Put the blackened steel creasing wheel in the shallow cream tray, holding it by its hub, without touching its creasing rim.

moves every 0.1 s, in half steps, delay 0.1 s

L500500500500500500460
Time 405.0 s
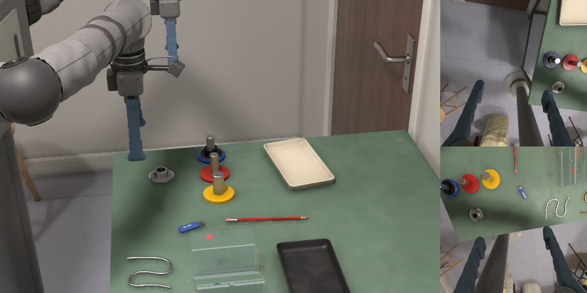C530 R455686578500600500509500400124e428617498 L467684675500600500509500400124e432638748

L511508483500498498460
L529522456501494496460
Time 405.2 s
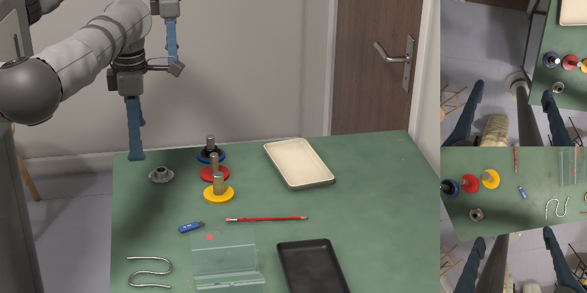C530 R455686578500600500509500400124e428617498 L467684675500600500509500400124e432638748

L547540426501488494500
L562554406501486492500
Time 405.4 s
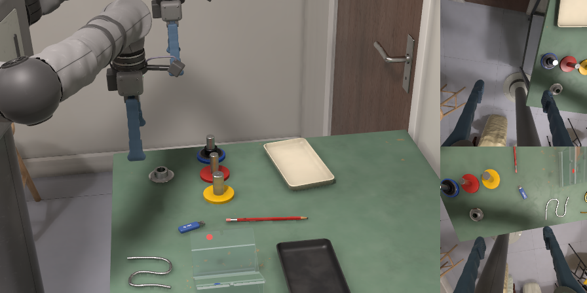C530 R455686578500600500509500400124e428617498 L469686671501600500511500401119e434638747

L568564397501484490460
L570570393502484488471
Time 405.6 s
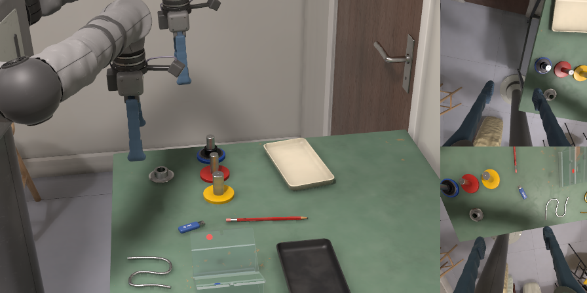C530 R455686577500600500509500400124e428617499 L474690664503600501515501401077e440640741

L570578395502484488500
L567582399500484488500
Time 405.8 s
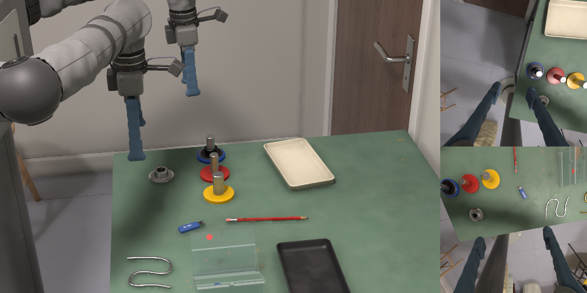C530 R455686578500600500509500400124e428617499 L480696655505600502520501402056e447642734

L558584411499486490500
L547580428501488490500e537554431
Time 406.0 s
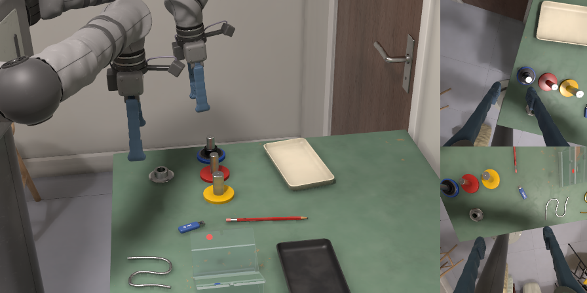C530 R455686577500600500509500400124e428617499 L485702647508600503524501403056e452645726

L532562450501490492500
L518538472
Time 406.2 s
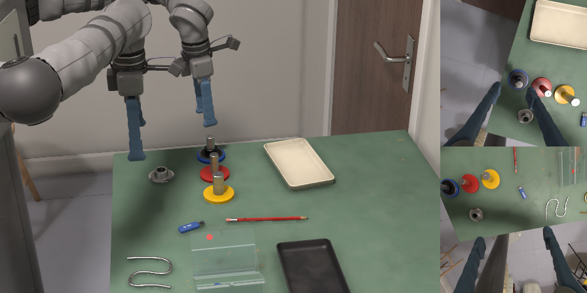C530 R455686577500600500509500400124e428617499 L488709642510599504527501404056e456649720

hold
hold
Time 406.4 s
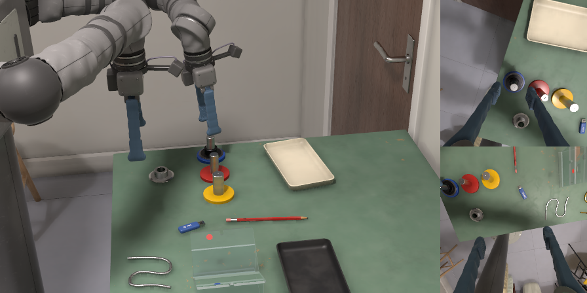C530 R455686577500600500509500400124e428617499 L490711639511599504529501404056e457652716

hold
hold
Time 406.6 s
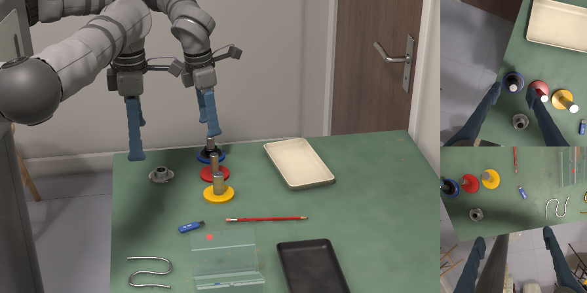C530 R455686577500600500509500400124e428617498 L490712639511599504529501404056e457653716

L500506500
L500528500
L500554500
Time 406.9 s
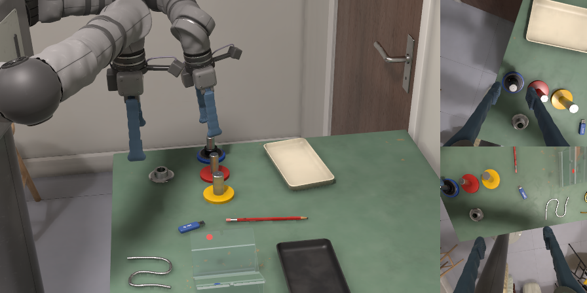C530 R455686577500600500509500400124e428617498 L490712639511599504529500404056e457653716

L500570502
L500572502
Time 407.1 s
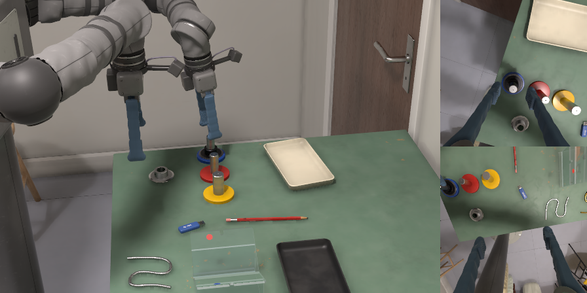C530 R455686577500600500509500400124e428617498 L490715639511599504529500404056e457655716

L500562500
L500550500
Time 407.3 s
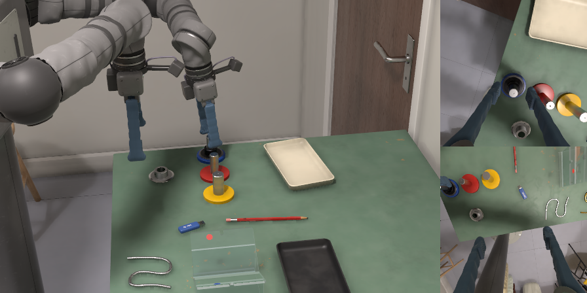C530 R455686577500600500509500400124e428617498 L490721639511599504529501404056e457658716

L498532500
hold
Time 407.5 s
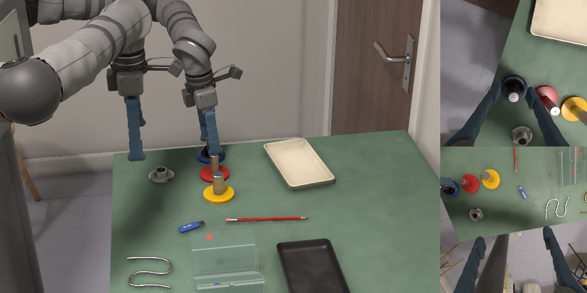C530 R455686577500600500509500400124e428617498 L490726639511599504529501404056e456660716

L500506500
L500502500500500500460
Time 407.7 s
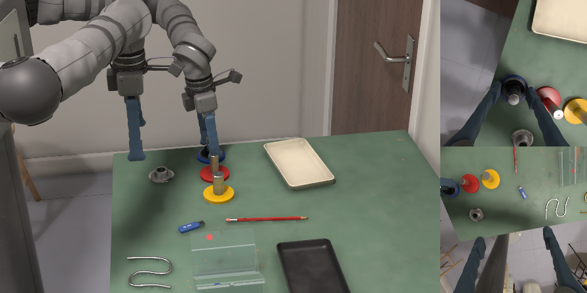C530 R455686578500600500509500400124e428617498 L490727639511599504529501404056e456661716

L500502500500500500460
L500500500500500500460
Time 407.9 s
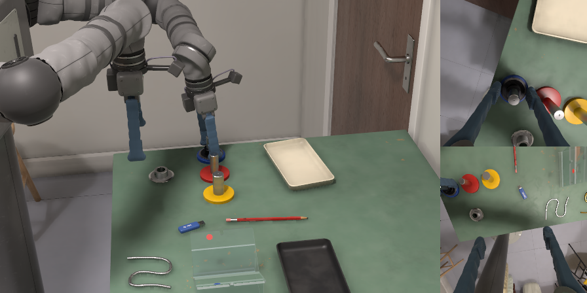C530 R455686577500600500509500400124e428617498 L490728639511599504529500404056e456662716

hold
L500500500500500500460
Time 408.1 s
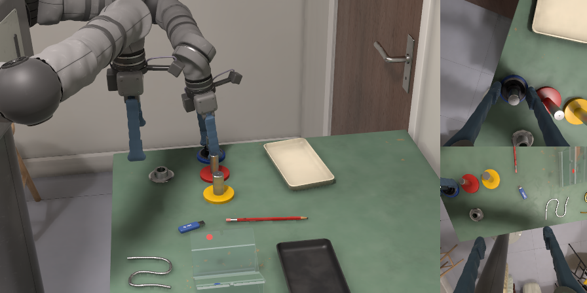C530 R455686577500600500509500400124e428617498 L490728639511599504529500404050e456662716

L500500502500500500469
hold
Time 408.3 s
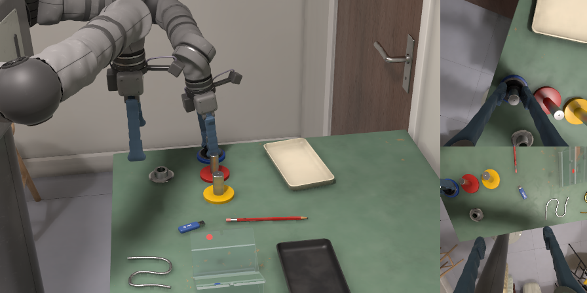C530 R455686577500600500509500400124e428617498 L490728639511599504529500404031e456662716

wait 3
L500488500
L500474500
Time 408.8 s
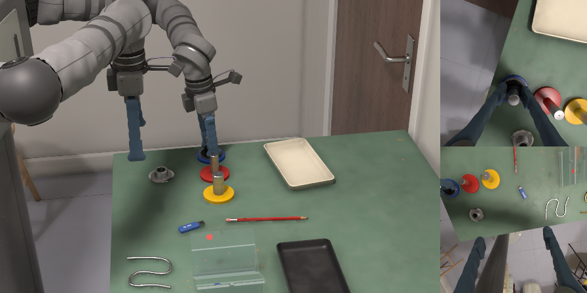C530 R455686577500600500509500400124e428617498 L490728639511599504529500404031e456662716

L500452500e504478503
L500434500e504468503
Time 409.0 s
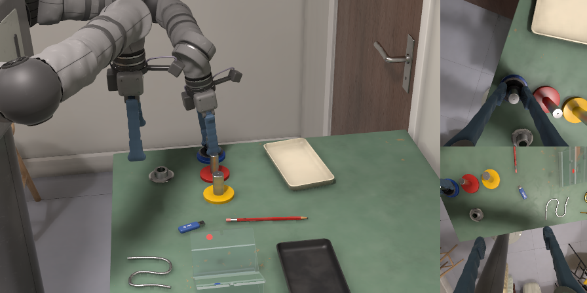C530 R455686577500600500509500400124e428617498 L490726639512599504529500404031e456661716

L500418500e506458503
L506410499
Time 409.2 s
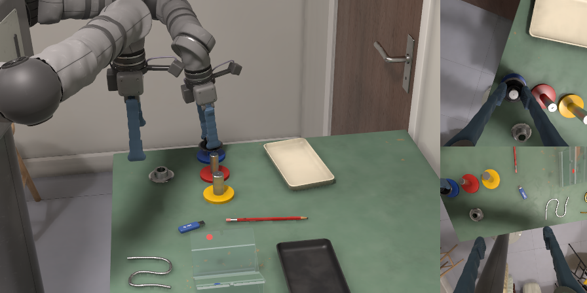C530 R455686578500600500509500400124e428617498 L490721639512599504529500404031e456659716

L534418491
L567436482
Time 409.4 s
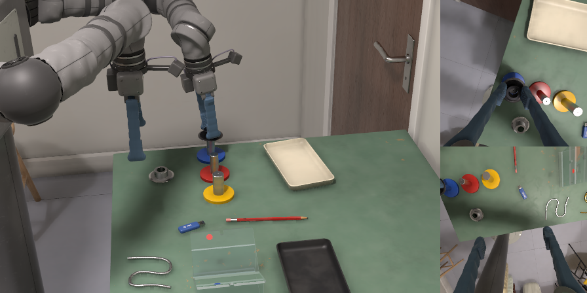C530 R455686578500600500509500400124e428617498 L490713639512599504529500404031e457655716

L599462472
L618484469
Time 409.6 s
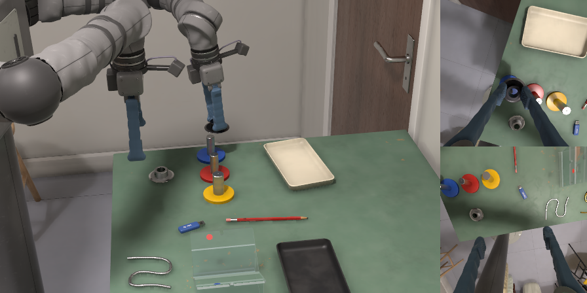C530 R455686578500600500509500400124e428617498 L496708638511599504529501404031e458651714

L628500466e530496420
L633512465
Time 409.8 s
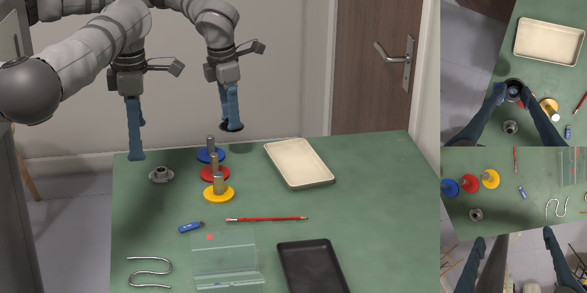C530 R455686577500600500509500400124e428617499 L505707635510599504529501404031e461649708

L633524465
L628534466
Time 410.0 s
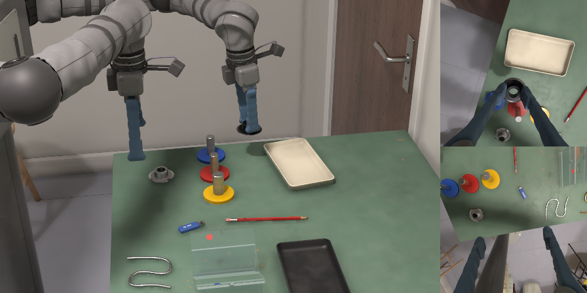C530 R455686578500600500509500400124e428617499 L516708632510599504529501404031e463648701

L622546467
L609556472
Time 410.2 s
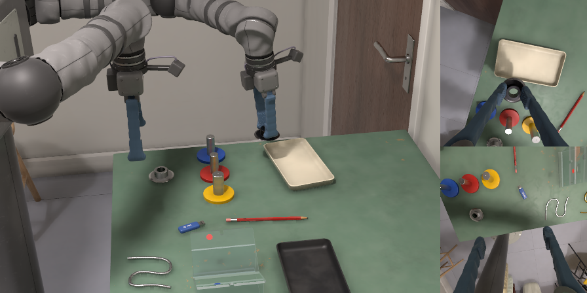C530 R455686578500600500509500400124e428617499 L526711629510599504529501404031e465649693

L588562477
L565560483
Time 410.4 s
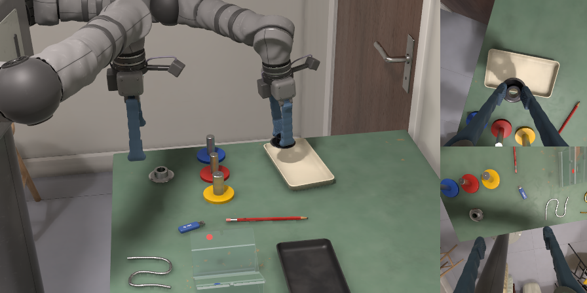C530 R455686577500600500509500400124e428617499 L535715627510599504529501404031e466650683

L538544489
L519526495
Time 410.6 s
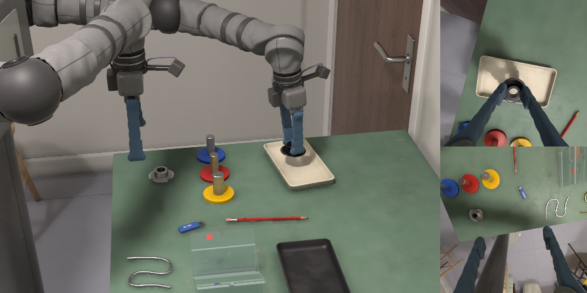C530 R455686577500600500509500400124e428617499 L540720625510599504529501404031e467652675

hold
hold
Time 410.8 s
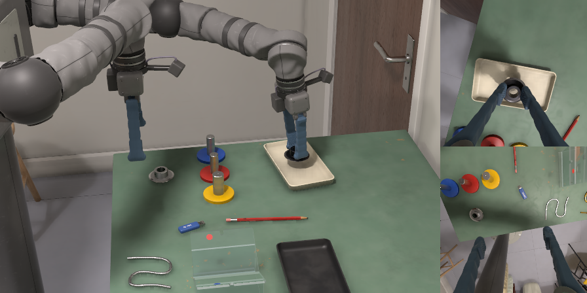C530 R455686578500600500509500400124e428617499 L541722625511599504529501404031e466653672

hold
hold
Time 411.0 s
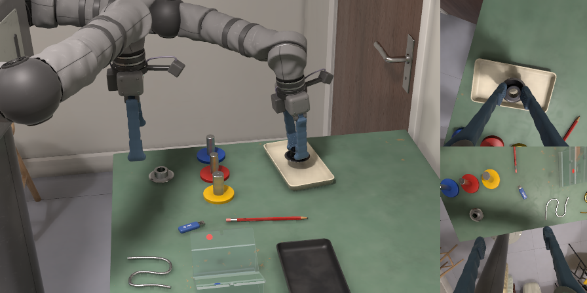C530 R455686577500600500509500400124e428617498 L541722625511599504529500404031e466654671

L500516500
L500530500
L500538500
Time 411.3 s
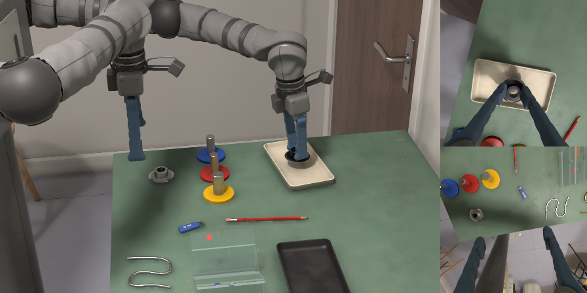C530 R455686577500600500509500400124e428617498 L541723625512599504529500404031e466654671

L500534500
L500522500
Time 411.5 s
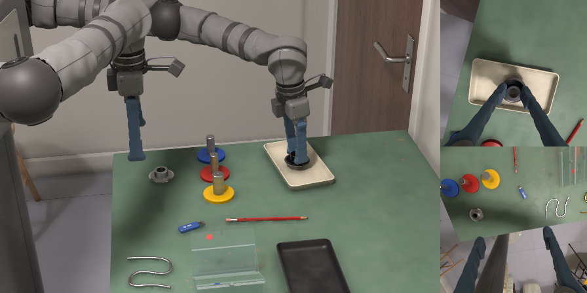C530 R455686577500600500509500400124e428617498 L541726625511599504529501404031e466656671

hold
hold
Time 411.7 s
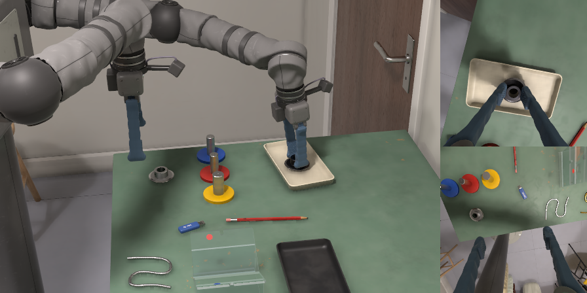C530 R455686577500600500509500400124e428617498 L541728625511599504529500404031e466657670

hold
hold
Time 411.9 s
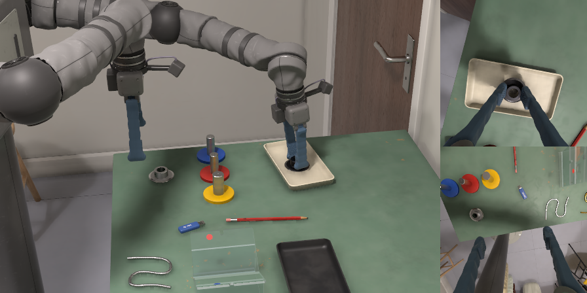C530 R455686577500600500509500400124e428617498 L541729625512599504529500404031e466657670

L500500500500500500521
hold
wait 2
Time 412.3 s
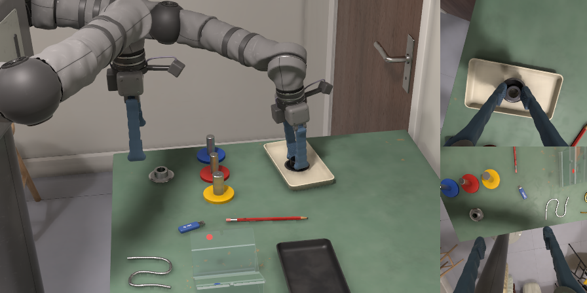C530 R455686577500600500509500400124e428617498 L541729625512599504529500404031e466657670

hold
hold
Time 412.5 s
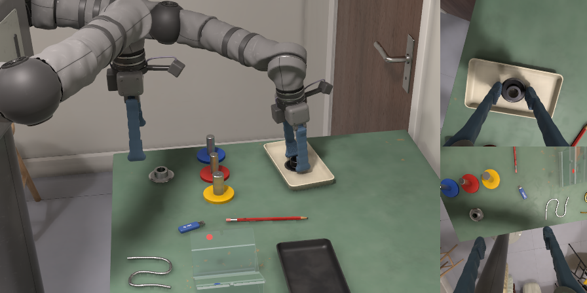C530 R455686577500600500509500400124e428617498 L541729625512599504529500404052e466657670

L500486500
L500460500
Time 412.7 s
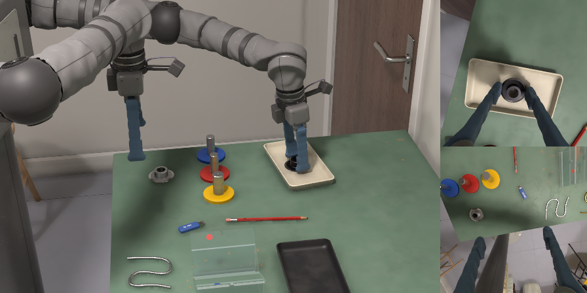C530 R455686577500600500509500400124e428617498 L541729625512599504529500404052e466657670

L496428501e505468519
L487406504
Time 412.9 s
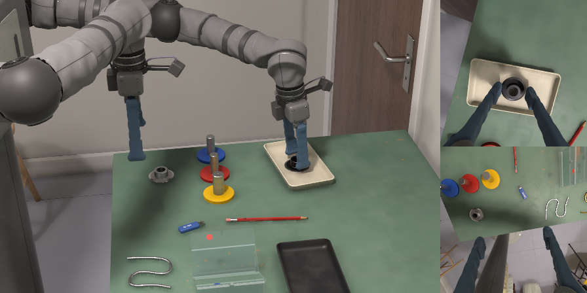C530 R455686577500600500509500400124e428617498 L541726625512599504529500404052e466656671

L476398509
L468404509
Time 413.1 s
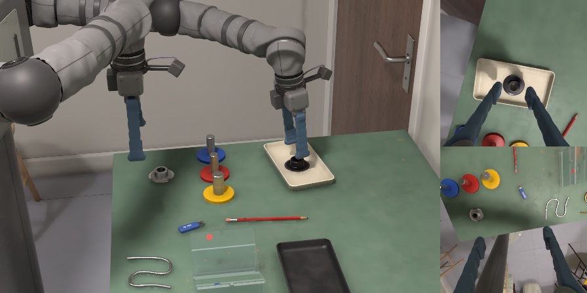C530 R455686577500600500509500400124e428617498 L540718625512599504529500404052e466653673

L468426509
L477456507
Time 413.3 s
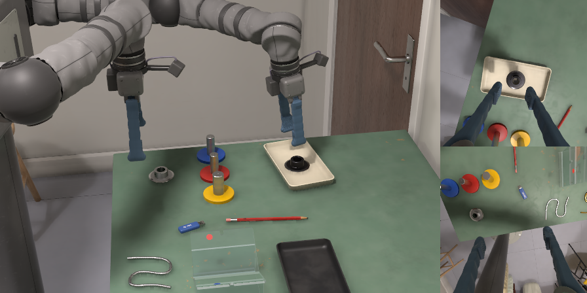C530 R455686577500600500509500400124e428617498 L538710626512599504529500404052e467649677

hold
L496494501500500502500
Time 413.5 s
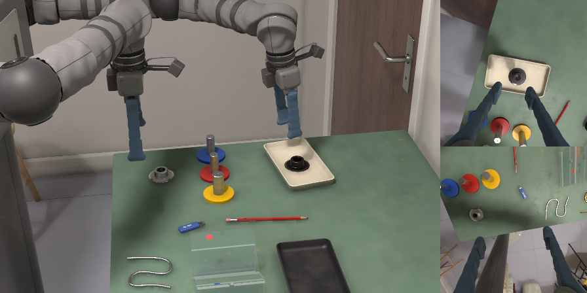C530 R455686578500600500509500400124e428617498 L536707626512599504529500404052e467646680

hold
L500500500
